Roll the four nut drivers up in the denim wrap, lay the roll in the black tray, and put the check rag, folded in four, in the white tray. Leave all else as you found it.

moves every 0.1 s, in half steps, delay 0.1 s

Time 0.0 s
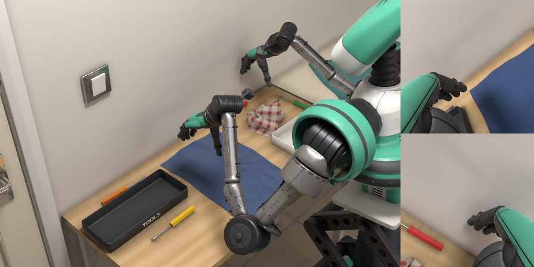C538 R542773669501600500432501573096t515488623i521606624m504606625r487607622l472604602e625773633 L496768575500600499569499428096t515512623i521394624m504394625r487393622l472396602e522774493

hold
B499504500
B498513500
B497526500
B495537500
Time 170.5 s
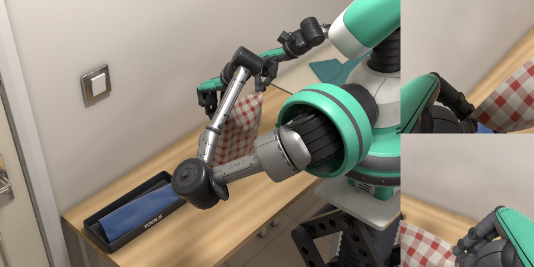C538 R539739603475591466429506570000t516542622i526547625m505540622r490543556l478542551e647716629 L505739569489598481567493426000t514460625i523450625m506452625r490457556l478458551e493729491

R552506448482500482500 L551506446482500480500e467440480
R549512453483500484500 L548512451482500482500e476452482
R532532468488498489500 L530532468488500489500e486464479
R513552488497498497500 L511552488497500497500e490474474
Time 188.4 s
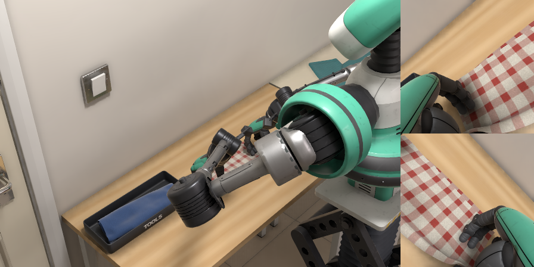C538 R540801605512598487417517553032t515523624i524570625m506570625r490540565l479539560e634729623 L502802567513598488570482431032t515476624i524430625m506430625r490460566l479461559e491726476

R501476498e502486508 L503470497
R503458497501494502500t500495500i500505500m500505500 L501452498502508501500t500505500i500495500m500495500
R502448499501486502500t500490500i500510500m500511500 L499444498502520501500t500510500i500490500m500490500
R501452502501480504500 L498452501504530501500
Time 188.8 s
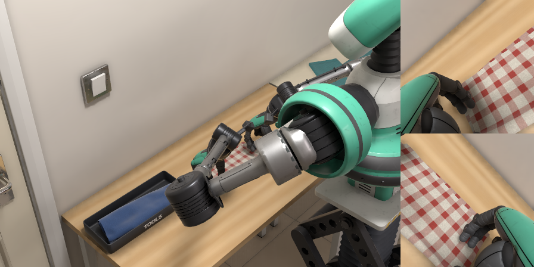C538 R540795605512599488415516550037t515521624i524573625m506572625r490540566l479539560e635727625 L502795567512599488567483428036t515479624i524427625m506427626r490460566l479461559e491723474

R495464506502472506500 L495468504504536501500
R494478508502468506500 L491484507506538500500
R493486510502466506500 L490492509506538500500
R493492510502468506500 L490494507507540502500
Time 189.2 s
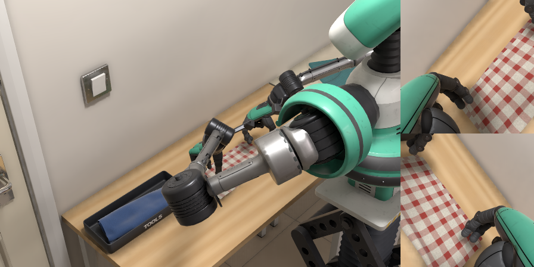C538 R539789606510599492406512532052t515514624i524580625m506581625r490540566l479539560e638722627 L501789568508599489546486412051t515486624i524420625m506420626r490460566l479461559e489718470

R492494509502468506500 L491492507507540502500
R492492509502466506500 L491492507506538500500
R493492510502466506500 L492492509506538500500
R493492510500468506500 L490492507506540500500
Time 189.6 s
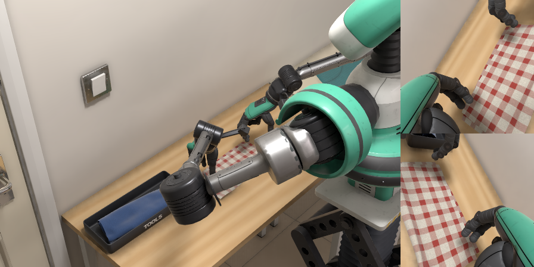C538 R538787608508600495401508508052t515514624i524580625m506581625r490540566l479539560e638719628 L499787569505600492520491402051t515486624i524420625m506420626r490460566l479461559e488715469

R493494510500468506500e496482507 L490494507506540500500
R492494509502466506500 L490492507507540502500
R493492510502466508500 L491492507507540502500
R493492510502466508500 L490492507507540502500e495488510
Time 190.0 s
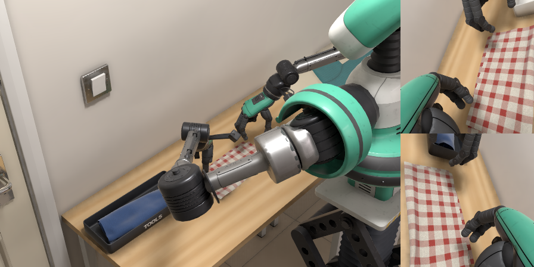C538 R536786610505600498401504484052t515514624i524580625m506581625r490540566l479539560e638716630 L497786571502600495491495401051t515486624i524420625m506420626r490460566l479461559e487713469

R493492510502468506500 L491494507506540500500
R492492509502470506500 L491494507506536500500
R494494508501474504500 L493494506504530501500
R497496505501482504500 L495496504502522501500
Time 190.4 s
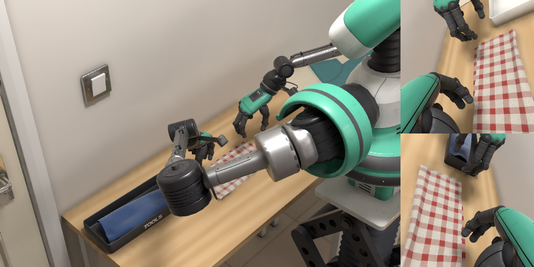C538 R534785612501600500407501462052t515514624i524580625m506581625r490540566l479539560e636715630 L495785573500600500465500406051t515486624i524420625m506420626r490460566l479461559e487712471

hold
hold
R500500500 L502498499
hold
R493502496500496500500t500497500i500503500m500502500 L509502502500504500500t500503500i500497500m500497500
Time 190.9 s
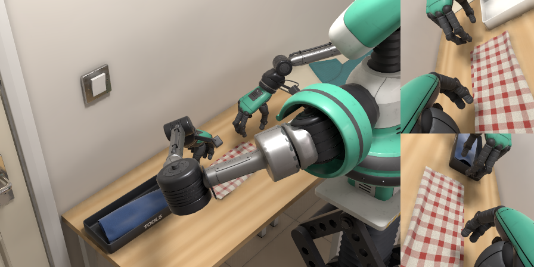C538 R534784613499600500410500457052t515514624i524580625m506581625r490540566l479539560e636715630 L494784573500600500458500409051t515486624i524420625m506420626r490460566l479461559e486712472

R480506487500490500500 L525506507500508500500
R460512476499482498500 L548512515500512500500
R440518465499474498500 L573516523500518500500
R427524456500470500500 L589524526500522500500
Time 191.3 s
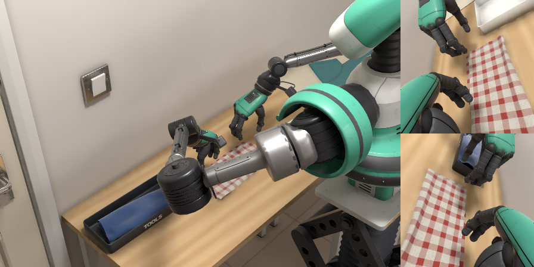C538 R530786610500600500413500451056t515511624i524583625m506582625r490540566l479539560e630717629 L500786575500600500453500411056t515489624i524417625m507417626r490460566l479461559e487714474

R422532454501472502500e403522468 L595530527500522500500e504524549
R430542458501480502500 L588538525500518500500e508526548
R446552470502490499500 L573550521e512530542
R466552475 L553554516
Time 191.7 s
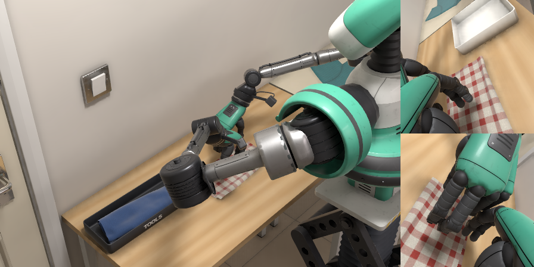C538 R514793602500600500424500436056t515511624i523582625m506583625r490540566l479539560e611722623 L518792580500600500441500419057t515489624i524417625m507417626r490460566l479461559e488719483

R487546491502500501500 L525548507
R498536499 L507538502
R501528502 L500530500
R500520500 L500522500
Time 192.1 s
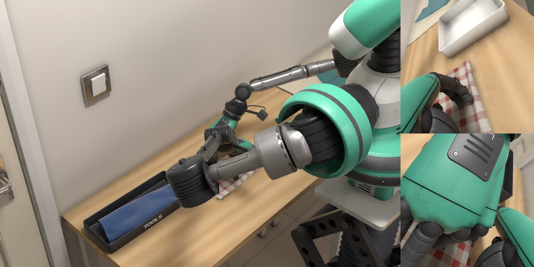C538 R510803599501600500425500434057t515511624i524583625m506583625r490540566l479539560e604727617 L525802582500600500440500420057t515489624i524417625m507417626r490460566l479461559e490724488

L498512499
Rm500502501
hold
Rt499502500
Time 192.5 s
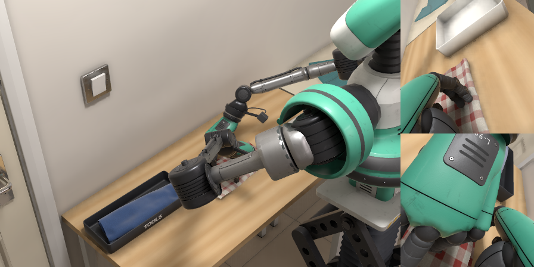C538 R510803598500600500425500434057t515510624i524582625m506581625r490540566l479539560e604727616 L525804582500600501440500420057t515490624i524418625m506417625r490460566l479461559e491725489

Rm500503501
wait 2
Ri500502500m500504501 L498510499i500499500
Rt500506500i500495500m500496501 Lt500494500i500505500m500505500
hold
Li500505500
Rt500505500i500495500m500495500 Li500505500m500505500
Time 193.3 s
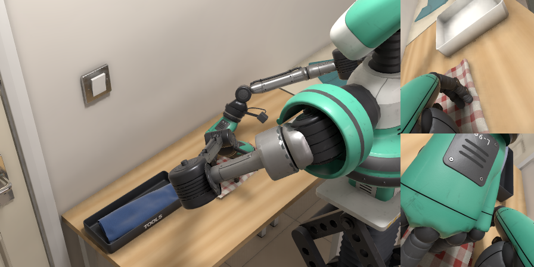C538 R509803598499600500425500434054t515511624i524580625m506580625r490540566l479539560e604727616 L525804582500600501440500420053t515488624i524420625m506420625r490460566l479461559e491725489

R505516503t500505500i500495500m500495500 Lt500495500i500505500m500505500
Ri500495500m500495500 Li500505500
Rt500505500i500495500m500496500 Lt500495500i500505500m500505500
Rt500505500i500495500m500496500 Li500505500
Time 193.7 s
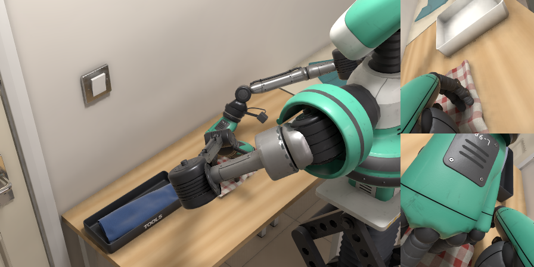C538 R509803598499600500425500434048t515512624i524576625m506575625r490540566l479539560e604727616 L525804582500600501440500420046t515486624i524424625m506425625r490460566l479461559e491725489

Rt500506500i500495500m500496500 Lt501495500i500505500m500505500
Rt499501500i500495500m500496501 Lt501495500i500505500m500505500
Ri500495500m500496501 Lt501495500i500505500
Ri500495500m500496500 Lt500495500i500505500m500505500
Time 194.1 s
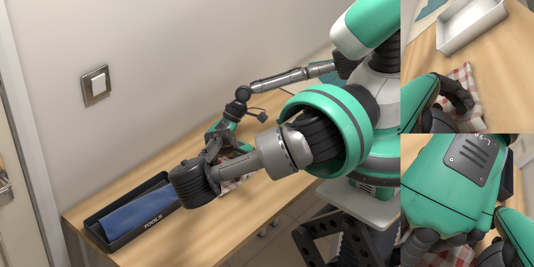C538 R509803598500600500425500434043t516513624i524572625m506571625r490540566l479539560e604727616 L525804582500600501440500420039t515484624i524428625m506430625r490460566l479461559e491725489

Ri500495500m500495500 Lt500494500i500505500m500505500
Ri500495500m500496500 Li500505500m500505500
Ri500495500m500496500 Lt501494500i500506500m500505500
Ri500495500m500496500 Lt501494500i500506500m500505500
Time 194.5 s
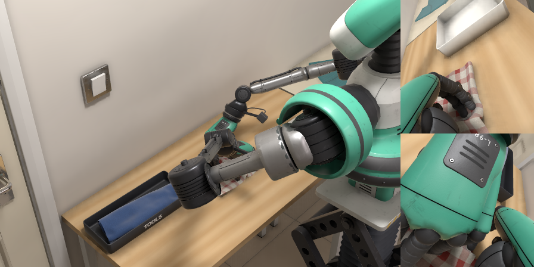C538 R509803598499600500425500434039t515513624i524567625m506565625r490540566l479539560e604727616 L525804582500600501440500420031t514480625i524432626m506436625r490460566l479461559e491725489

Ri500495500m500496501 Lt501494500i500506500m500505500
Ri500495500m500496501 Lt500494500i500507500m500505500
Ri500495500m500496500 Lt500493500i500507500m500505500
Ri500495500m500495500 Lt500493500m500505500
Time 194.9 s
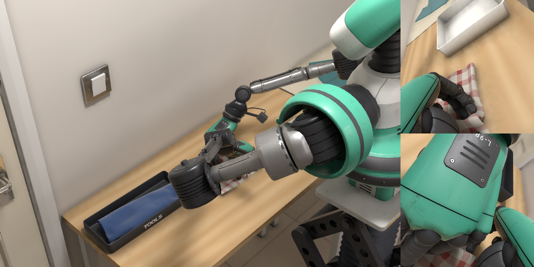C538 R509803598500600500425500434033t516513624i524562625m506560625r490540566l479539560e604727616 L525804583500600501440501420021t515475625i524438626m506441625r490460566l479461559e491725489

Ri500495500m500496500 Lt500493500i500501499m500506500
Ri500495500m500496500 Lt500493500m500506500
Rt499500500i500495500m500496500 Lt500493499m500506499
Ri500495500m500496501 Lt500492499m500502499
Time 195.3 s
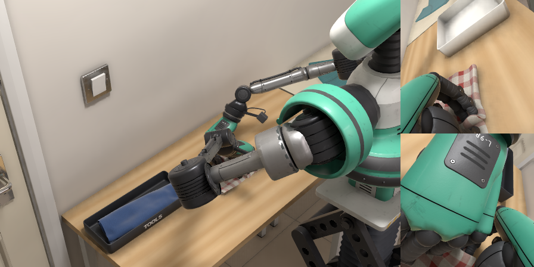C538 R509803598500600500425500434027t516514624i524556625m506555625r490540566l479539560e604727616 L525804583500600501440501420009t515468625i524441625m506447626r490460566l479461559e491725489

Ri500496500m500496501 Lt501492499
Ri500496500m500496501 L499512496t501495499i500501500m500503499
Ri500496499m500496500 Lt502486495i499506498m499508497r500500498l500500499
Rt499514499i499497499m500497499l500500499 Lt503477491i498511496m498513494r500500497l501500497
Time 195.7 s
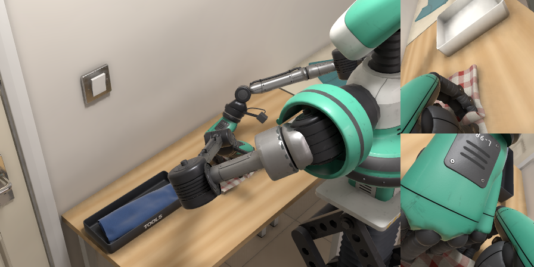C538 R509803598500600500425500434020t517514624i524549625m506549625r490540566l479539560e604727616 L525804582499600501440500420005t514464625i524441625m507447626r490460566l479461559e491725489

Rt500524496i498494497m499494496r500500497l500500497 Lt503474489i498512496m498514493
Rt501533493i497491496m499491495 Lr500500497l501499497
Ri497491496m499491495r500500497 Lr500500497
Rt501522494i497491496m499492496r500500497l501501498 Lt503474489m497514493l500500498
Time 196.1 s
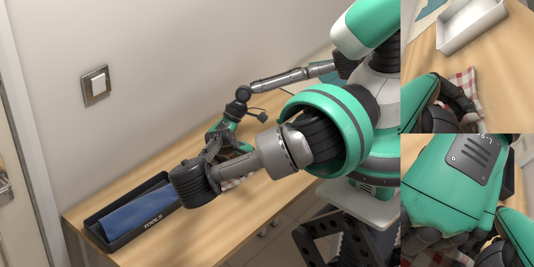C538 R510804599500600501425501434002t517527623i523545623m505544622r490540563l479539557e604727616 L525804583499600501440500420000t515463624i523447624m508449625r490460563l479461556e491725489

Rt501523493m500492496l501501498 Lr500500497l500500498
Rt501524493r500500497l501501498 Ll500500498
Rt501525492r500500497l500500498 Lr500499497l500499498
R502504499t501526492l500500498 L499502496l500499498
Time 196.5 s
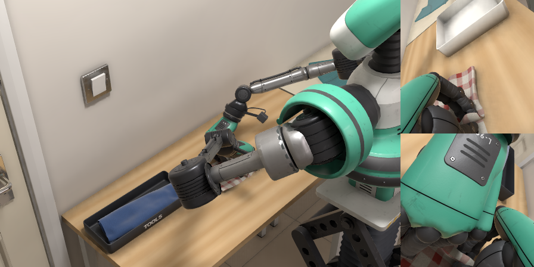C538 R510803599500600501425501434001t517527624i524544624m506543623r490540561l479540555e604727616 L525804583500600501440500420000t515462624i523447624m506449625r490460559l479460554e491725489

R502486499r500501497l500500498 L499482496
R501462502l500501498 L497458497r500499499l500499499
R501438502t500526491 L498438499l500499499
R502428501r499501499l500501499 L501430498
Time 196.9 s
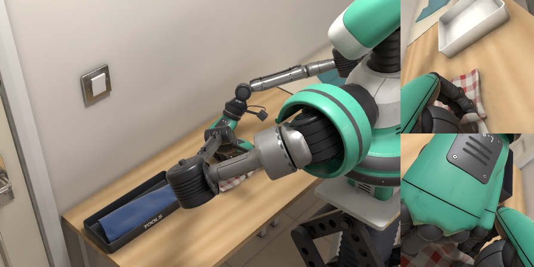C538 R510800599501600500425501434001t517528624i524545624m506544624r490541557l479541552e605726618 L525800582500600500440500420000t515462624i523447624m506448626r490459557l478459552e490723488

R504428501e511464524 L504428499r499499499
R502428501r500502499e509464523 L504430501
R505430503e510466520 L505432503r500499499e487468499
R507434504e511472518 L507434502
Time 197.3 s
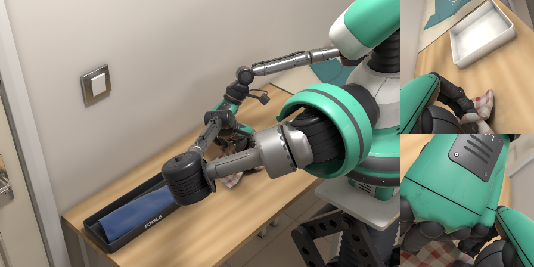C538 R510785599500600501425500434001t517528624i524545624m506544624r490542556l478542551e608719623 L525785582500600500440500420000t515462624i523447624m506448626r490458556l478458551e487718485

R508442506e511474516 L507442502
R507458504 L509460502
L504480501
hold
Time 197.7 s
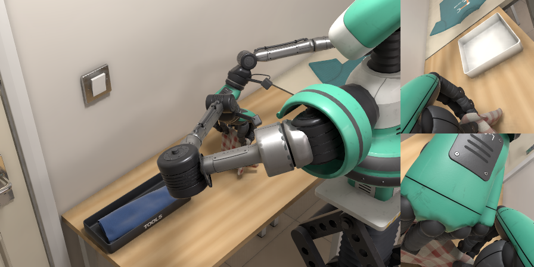C538 R512773600500600500425500434001t517528624i524545624m506544624r490543556l478542551e610714626 L526773583500600500440500420000t515462624i523447624m506448626r490457556l478458551e486713486

R500500500
hold
hold
hold
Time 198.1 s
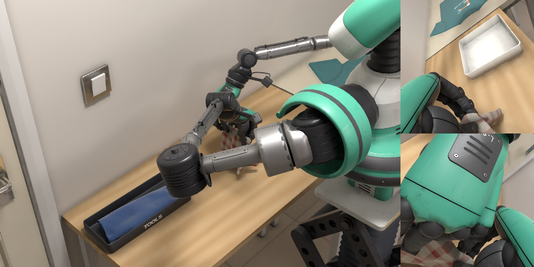C538 R512773599500600500425500434001t517528624i524545624m506544624r490543556l478542551e610714626 L526773583500600500440500420000t515462624i523447624m506448626r490457556l478458551e485713486

hold
hold
hold
hold
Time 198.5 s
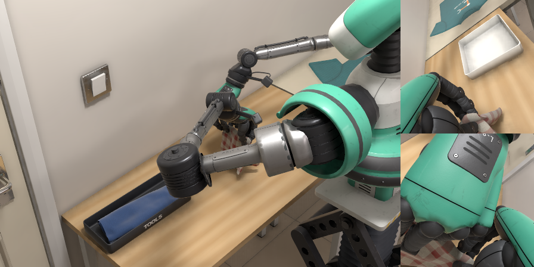C538 R512773600500600500425500434001t517528624i524545624m506544624r490543556l478542551e610713626 L527773583500600500440500420000t515462624i523447624m506448626r490457556l478458551e485713486

R500500500
hold
hold
hold
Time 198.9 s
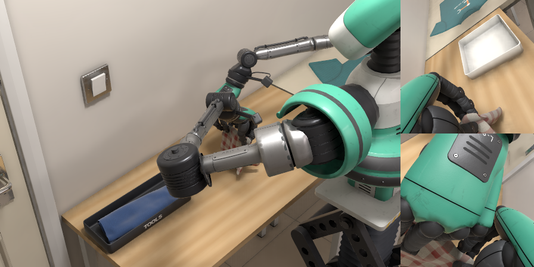C538 R512773599500600500425500434001t517528624i524545624m506544624r490543556l478542551e610714626 L527773583500600500440500420000t515462624i523447624m506448626r490457556l478458551e485713486

hold
hold
hold
hold
